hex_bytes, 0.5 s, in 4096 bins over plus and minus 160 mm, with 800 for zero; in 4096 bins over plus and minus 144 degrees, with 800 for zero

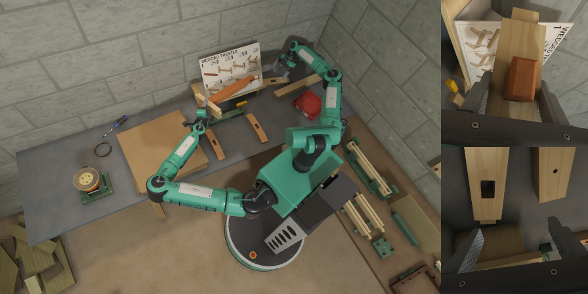R 466 1404 1322, -38 87 -31, 49 -9 -87, 84. L -14 1251 933, 21 16 97, -13 -97 19, 56. Base. Camera 1527, 4 88 47, 100 -5 0

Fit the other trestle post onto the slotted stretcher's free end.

96E697A528A07E28A33C5800800800800800800962800800800
